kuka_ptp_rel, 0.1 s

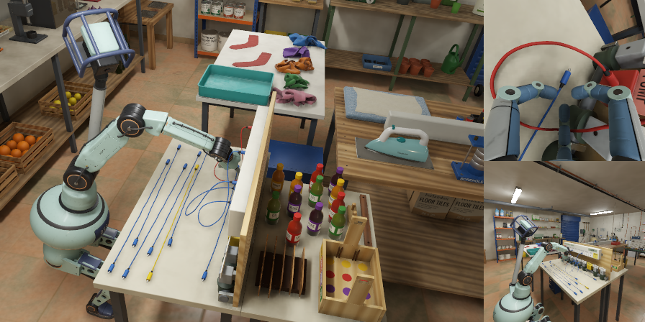R joints -8 20 78 41 56 -25, 603 223 44, 19 61 -77, 94 11 31, 25, tips 0 -21 132, 18 10 133, -18 10 132. Torso joints 30. Base. Camera 792 -1214 1165, -9 79 -60, 98 17 8

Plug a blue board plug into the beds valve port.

PTP_REL {A1 -1.52, A2 0.01, A3 0.42, A4 -2.56, A5 -2.91, A6 4.86}
GRIP(25.6)
